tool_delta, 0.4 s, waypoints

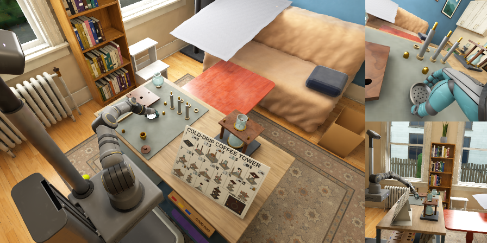R -215 1036 957, -3 95 30, 100 0 8, 50, tips 12 6 105, 18 68 105, 3 68 105. Base. Camera 1063, -1 75 66, 100 1 0

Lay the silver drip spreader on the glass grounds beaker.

R480602382500500500485t501507500i500496500m500498500 B500500500
